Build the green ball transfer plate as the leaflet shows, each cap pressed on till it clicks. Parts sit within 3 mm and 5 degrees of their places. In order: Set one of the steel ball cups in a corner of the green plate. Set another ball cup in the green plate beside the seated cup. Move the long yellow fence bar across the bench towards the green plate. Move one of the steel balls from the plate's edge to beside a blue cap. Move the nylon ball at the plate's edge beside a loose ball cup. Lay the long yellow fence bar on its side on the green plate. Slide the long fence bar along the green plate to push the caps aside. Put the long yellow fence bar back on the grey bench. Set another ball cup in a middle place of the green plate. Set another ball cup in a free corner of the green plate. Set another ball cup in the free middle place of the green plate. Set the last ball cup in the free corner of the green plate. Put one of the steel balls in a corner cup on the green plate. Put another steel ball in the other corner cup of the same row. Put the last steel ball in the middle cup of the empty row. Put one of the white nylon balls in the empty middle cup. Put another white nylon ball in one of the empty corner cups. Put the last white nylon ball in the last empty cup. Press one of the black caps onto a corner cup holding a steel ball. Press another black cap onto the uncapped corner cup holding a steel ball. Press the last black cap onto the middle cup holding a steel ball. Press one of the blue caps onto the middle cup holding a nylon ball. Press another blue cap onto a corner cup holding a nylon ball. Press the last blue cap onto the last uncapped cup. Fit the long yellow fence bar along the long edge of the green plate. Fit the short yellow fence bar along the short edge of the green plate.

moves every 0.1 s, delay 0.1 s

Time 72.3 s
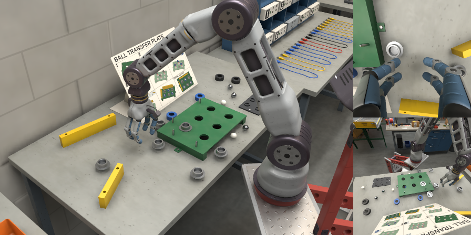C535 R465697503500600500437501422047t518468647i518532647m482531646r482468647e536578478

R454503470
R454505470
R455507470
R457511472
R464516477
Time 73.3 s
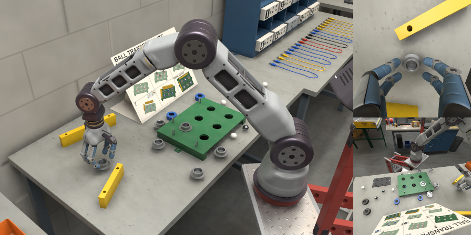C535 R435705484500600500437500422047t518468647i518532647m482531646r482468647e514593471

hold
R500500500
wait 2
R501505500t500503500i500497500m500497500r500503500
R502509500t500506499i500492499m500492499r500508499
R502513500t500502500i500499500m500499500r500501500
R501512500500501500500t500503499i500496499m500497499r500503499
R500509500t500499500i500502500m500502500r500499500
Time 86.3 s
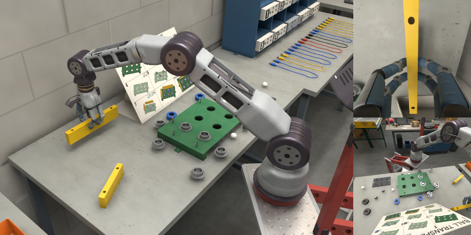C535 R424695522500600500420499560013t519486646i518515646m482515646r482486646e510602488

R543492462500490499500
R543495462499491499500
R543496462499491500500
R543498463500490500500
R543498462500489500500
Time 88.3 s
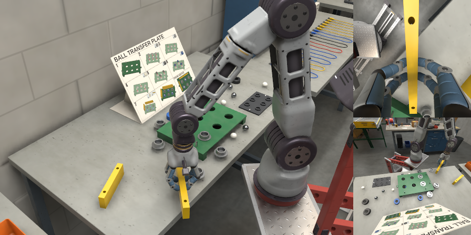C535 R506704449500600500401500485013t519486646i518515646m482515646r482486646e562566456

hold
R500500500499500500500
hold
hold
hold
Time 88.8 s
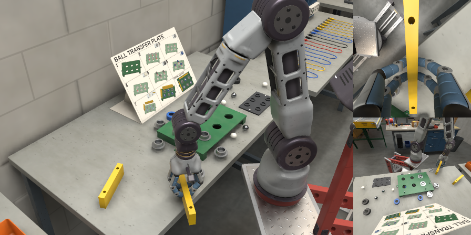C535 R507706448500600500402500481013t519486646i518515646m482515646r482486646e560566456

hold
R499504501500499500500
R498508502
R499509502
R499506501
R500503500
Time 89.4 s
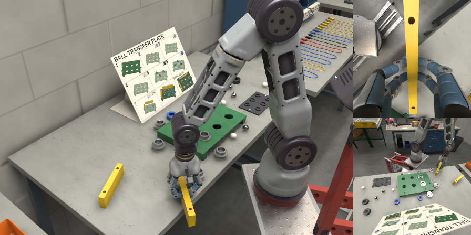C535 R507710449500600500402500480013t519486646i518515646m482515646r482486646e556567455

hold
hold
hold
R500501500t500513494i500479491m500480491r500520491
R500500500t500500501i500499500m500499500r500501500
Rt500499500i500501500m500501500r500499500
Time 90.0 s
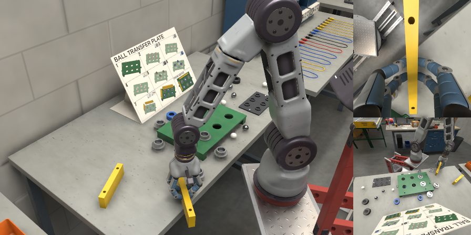C535 R507710449500600500402500480014t519485646i518515646m482515646r482485646e556568455

hold
Rt500500499
Ri500501500m500501500r500500499
Rt500496500i500504500m500504500r500496500
Rt500491500i500509500m500509500r500490500
Rt500487500i500512500m500512500r500487500
Rt500491500i500508500m500509500r500491500
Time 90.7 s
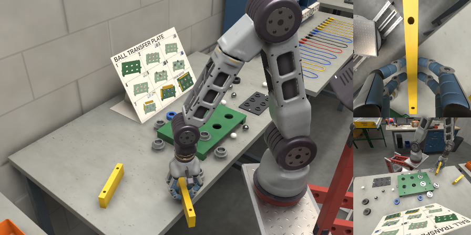C535 R507710449500600500402500480029t519478646i518523646m482522646r482478646e556568455

Rm500505500
hold
hold
R500499500
R500494500
R500486500
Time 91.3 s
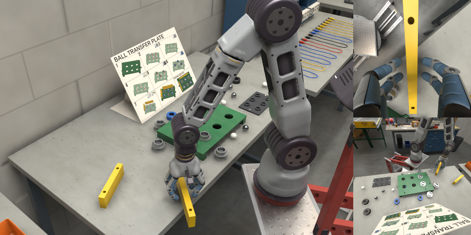C535 R507709449500600500402500480042t519471646i518529646m482529646r482471646e557567455

R500477500
R499472500
R499466499
R498459498
R495458493
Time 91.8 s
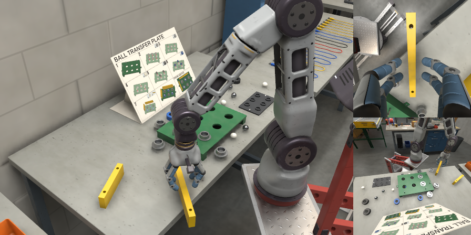C535 R507694448500600500402500480042t519471646i518529646m482529646r482471646e572564457

R491463487
R489479484
R489498486
R492509490
R497507495
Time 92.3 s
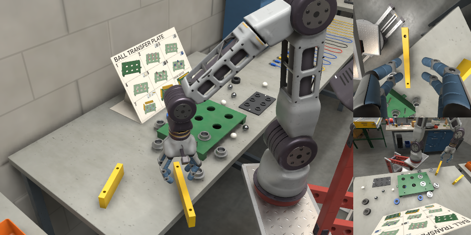C535 R502685442501600500402501480042t519471646i518529646m482529646r482471646e573564457

hold
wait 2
B499499500
B495495499
B489488498
B483480498
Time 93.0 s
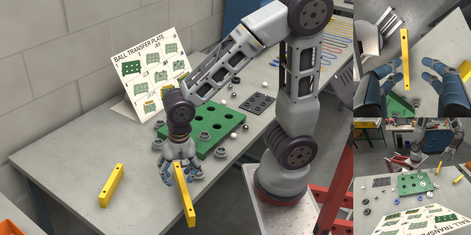C535 R503686443500600500402500480042t519471646i518529646m482529646r482471646e575564459

B477474497
B472468496
B467463495
B463458495
B460453495
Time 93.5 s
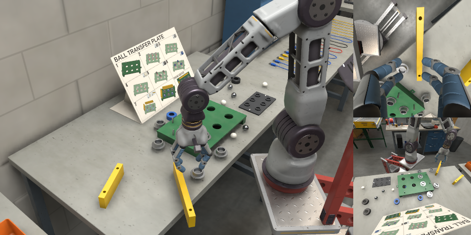C535 R517686463500600500402500482042t519471646i518529646m482529646r482471646e589564477

B457449494
B454447493
B453445493
B453443493
B453442493
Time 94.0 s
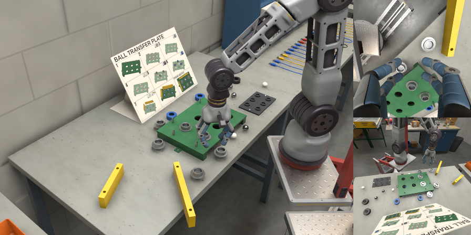C535 R537686492500600500401500484042t519471646i518529646m482529646r482471646e611564508

B453443493
B454444493
R500500500 B456446494
B459448494
B463452495
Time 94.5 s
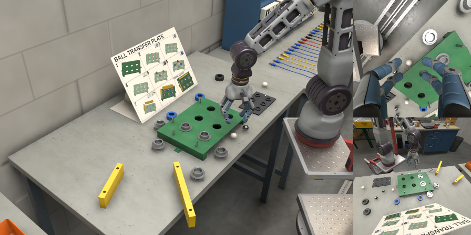C535 R560686525500600500401500486042t519471646i518529646m482529646r482471646e634564538

B466456495
B470462495
B475467496
B480474497
B485480498
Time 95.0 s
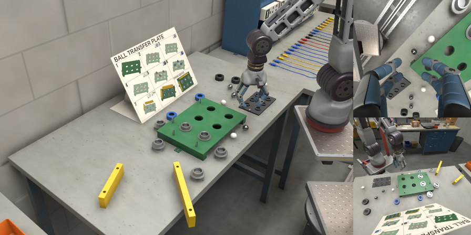C535 R576686548500600500401500488042t519471646i518529646m482529646r482471646e649564558

B490487498
hold
hold
hold
hold
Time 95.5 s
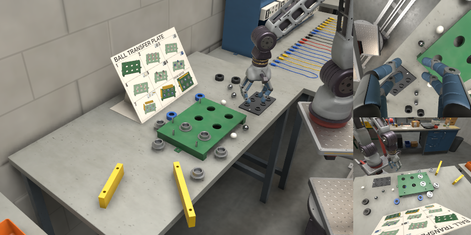C535 R579686553500600500401500488042t519471646i518529646m482529646r482471646e652564562

hold
R499503495500495500500
R498506490500489500500
R497511485500484500500
R496515483500482500500
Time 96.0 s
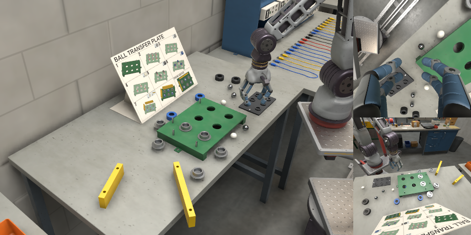C535 R579688549500600500403500475042t519471646i518529646m482529646r482471646e649564561

R496518482500481500500
R496518482500480500500
R497517484500480500500
R496518486499481500500
R498520489499481500500
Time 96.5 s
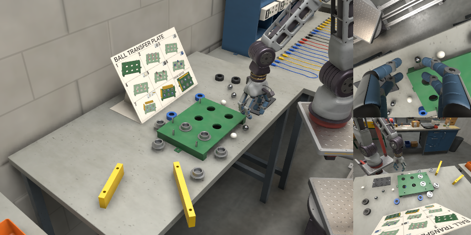C535 R577697541501600500417501444042t519471646i518529646m482529646r482471646e639567556

R498521491500481501500
R499521494500482501500
R499520497500484500500
R500513499500490500500
R500505499500496500500
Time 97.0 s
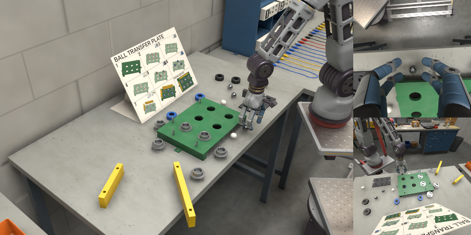C535 R576707538500600500437500423042t519471646i518529646m482529646r482471646e631569553

hold
hold
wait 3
R499505501t500503500i500497500m500497500r500503500
R499511502t500505500i500495500m500495500r500504500
R499515502r500504500
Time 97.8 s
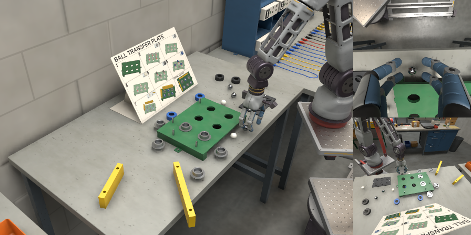C535 R576709538500600500437500422039t519472646i518528646m482528646r482472646e629570553

R500514501t500501500i500498500m500498500
R500510500t500505499i500492498m500492498r500508498
Rt500501500i500499500m500499500r500502500
Rt500504499i500495499m500495499r500505499
Rt500499501i500503501m500502501r500498501
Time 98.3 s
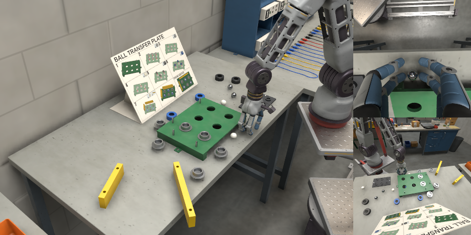C535 R576713538500600500437500422027t519478646i518521646m482521646r482479646e625572552

Rt500500501i500500501m500500501r500499501
Rt500503501i500497501m500497501r500502501
Rt500505500
Rt500506500i500495500m500495500r500505500
Rt500504500i500496500m500496500r500505500
Rt500503499i500495498m500495498r500505498
R500498500t500505497i500491496m500489496r500510496
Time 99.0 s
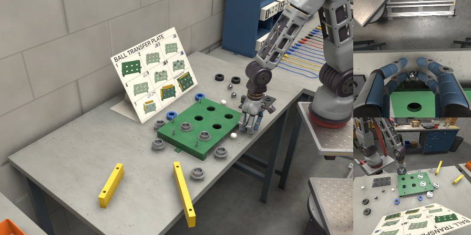C535 R576713538500600500437500422017t519484647i518516647m482519647r482481647e625572552

R500489500t500501500i500499500m500496499r500504499
R499478501t500499501i500502501r500504500
R497465506m500496500
R494460513r500506499
R488470528500499500500i500501501m500498500r500502500
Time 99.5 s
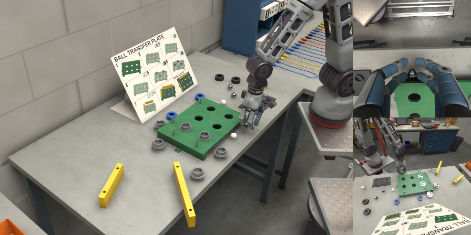C535 R575703540500600500437500422014t519485647i518515646m482516647r482484647e635568556

R482486541m500501500
R480497550m500501500r500499500
R480500551r500499500
R479502551500500500500
R479502550
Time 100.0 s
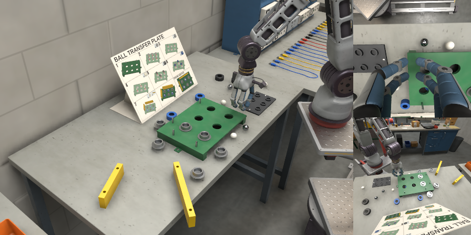C535 R566697562500600500438500422015t519485647i518516647m482516647r482485646e632568564

R479503550
R479506550
R480510550
R481514548
R482521543
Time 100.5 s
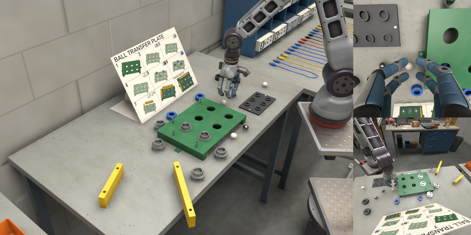C535 R556700588500600499438500422015t519485647i518516647m482516647r482485646e621574574

R485527536
R490529523
R496525512
R498516504
R500506501
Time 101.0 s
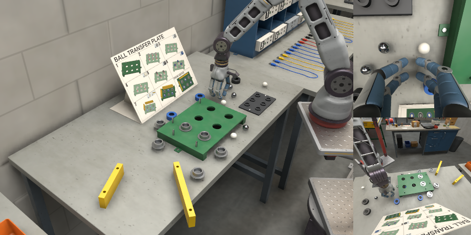C535 R550713601500600500438500422015t519485647i518516647m482516647r482485646e610581582

hold
hold
hold
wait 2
R501490497t500497500i500503500m500503500r500497500
R503481492t500493500i500507500m500507500r500493500
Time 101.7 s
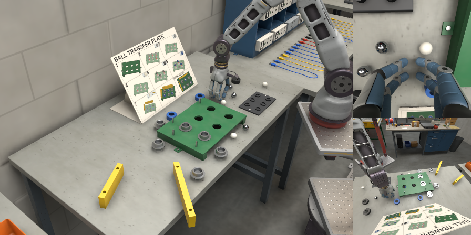C535 R550713601500600500438500422015t519485647i518516647m482516647r482485646e611580581

R509476479t500490500i500510500m500510500r500490500
R514479466t500489500i500511500m500511500r500489500
R518483456
R519489453r500495500
R519493451
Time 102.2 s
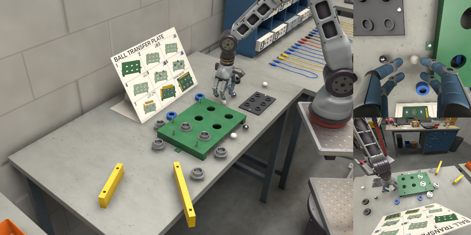C535 R556703586500600500438500422040t519472647i518527647m482528647r482473647e622573571

R520495451
R520497451
R520498451
R520500451
R520501451
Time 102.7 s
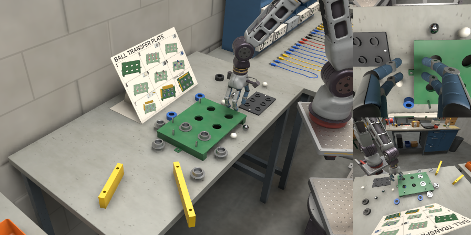C535 R566701561500600501438500422042t519471647i518529647m482529647r482471647e631569561

R520504453
R518508456
R514513467
R508516480
R504512491
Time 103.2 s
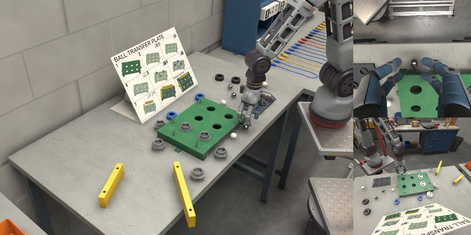C535 R575705540500600500438500422042t519471647i518529647m482529647r482471647e631569554

hold
R500500500500501500500
hold
hold
hold
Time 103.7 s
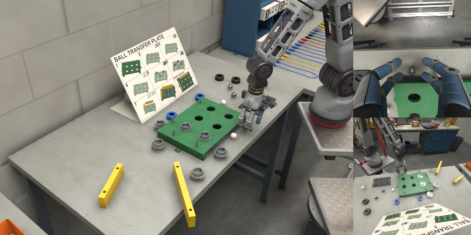C535 R576707538500600500437500422042t519471647i518529647m482529647r482471647e630570553

hold
R500505500t500504500i500496500m500496500r500503500
R500511500500499500500t500505500i500495500m500495500r500505500
R500515501t500505500
R500514501t500503499i500494499m500495499r500505499
R500510500t500501500i500499500m500499500r500501500
Rr500501500
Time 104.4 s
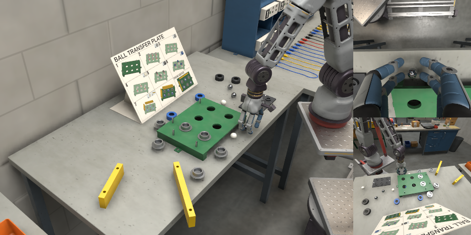C535 R576713539500600500437500422030t519477646i518523647m482523646r482476646e625572552

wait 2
Rt500503500i500496500m500497500r500503500
Rt500505500i500495500m500495500r500505500
Rt500505500i500494500
Rt500505500i500495500m500495500r500505500
Rt500501500i500499500m500499500r500501500
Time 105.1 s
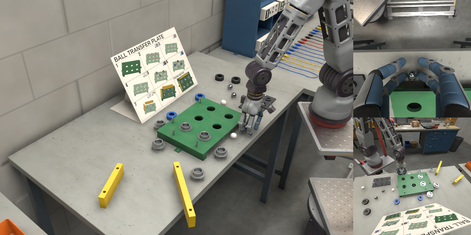C535 R576714538500600500437500422021t519481647i518518647m482520647r482480647e625572552

Rt500503499i500495498m500494498r500506498
Rt500506497i500490496m500488496r500511496
Rt500510496i500485494m500483494r500516494
Ri500488495m500484494r500516494
hold
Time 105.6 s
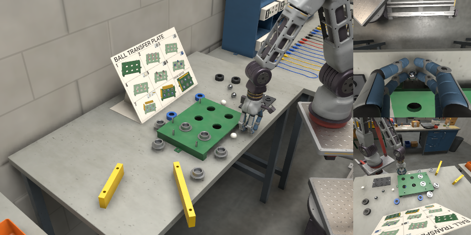C535 R576714538500600500437500422001t519490643i518507643m482517646r482482646e625572552

Rt500501499i500497499m500485494
Rt500495502i500507503m500494498r500506498
Rt500493503i500509504m500497499r500503499
Rt500496502i500506502m500494498r500506498
Rt500503499i500496498m500488495r500513495
R500494500t500507497i500491496m500484494r500516494
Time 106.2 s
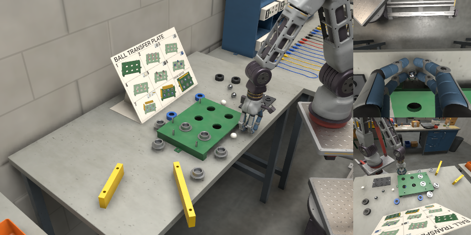C535 R576713538500600500437500422010t519486645i518511645m482518646r482481646e625572552

R500484500
R498471503
R496460508
R491463520t500495502i500507503m500494498r500506498
R485478535t500493502i500509503m500497499r500503499
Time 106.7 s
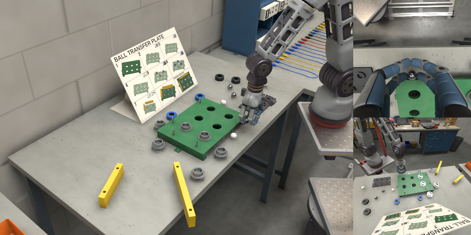C535 R575701541500600500438500422000t519491643i518505642m482517646r482482646e636567556

R480493547t500495501i500506502m500494498r500506498
R480499551t500503499i500496499m500488496r500512496
R479500551500500500500t500507497i500491496m500484494r500516494
R479501550t500506498
R480502550
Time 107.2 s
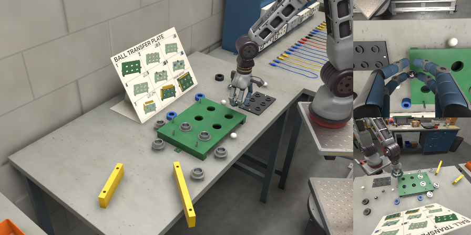C535 R565697565500600499438500422000t519490643i518505642m482517646r482482646e631569565

R480505550i500498499
R479508550t500499501i500502501m500489496r500511496
R479512549t500493503i500509504m500497499r500503499
R482517545t500495502i500507503m500495498r500506498
R484524540t500501500i500499500m500488496r500512496
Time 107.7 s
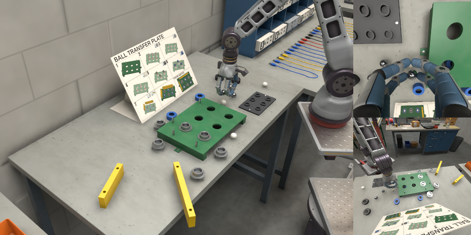C535 R555701590500600499438500422005t519487645i518509644m482518646r482481646e619575575

R488528529t500506497i500492496m500484494r500516494
R493528517i500491496
R497521507
Ri500498499
Rt500495502i500507503m500494498r500506498
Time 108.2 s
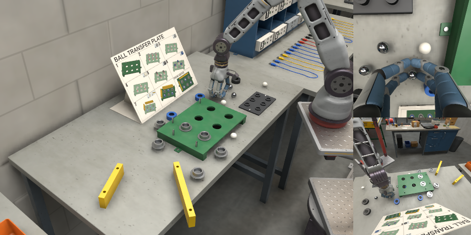C535 R550713601500600500438500422000t519491643i518504641m482517646r482482646e610581582

Rt500493503i500510504m500497499r500503499
Rt500496502i500506502m500495498r500506498
Rt500503499i500497499m500488496r500512496
Rt500507497i500490496m500484494r500516494
hold
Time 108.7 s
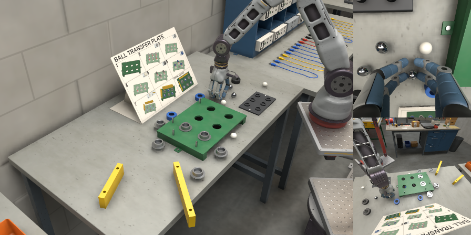C535 R550713601500600500438500422006t519488644i518509644m482518646r482482646e610581581

Ri500495498
Rr500515495
Rt500495502i500507502m500494498r500506498
Rt500494502i500508503m500496499r500504499
Rt500489503i500514504m500502500r500498500
Rt500486502i500518503m500509500r500492500
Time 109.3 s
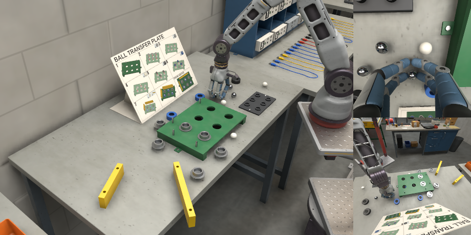C535 R550713601500600500438500422008t519486645i518510644m482518646r482481646e610581581

Rt500486502i500517503m500511501r500490501
Ri500512501m500510501r500491501
hold
Rm500502500r500498500
hold
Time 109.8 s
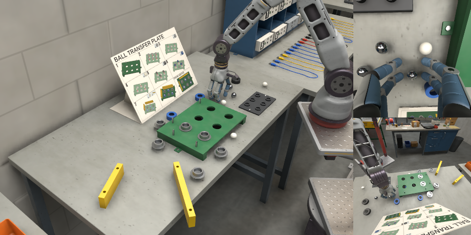C535 R550713601500600500438500422041t519471647i518528647m482529647r482471647e610581581

R500495500
R500485500
R501477492
R503476479
R506481464
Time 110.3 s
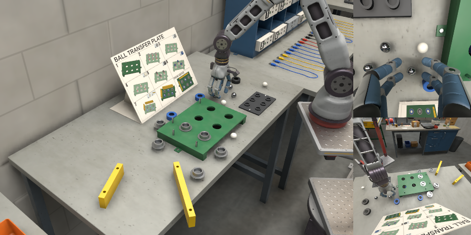C535 R551706597500600500437500422042t519471647i518529647m482529647r482471647e615577578

R508487454
R509492448
R508495447
R508497446
R509499446
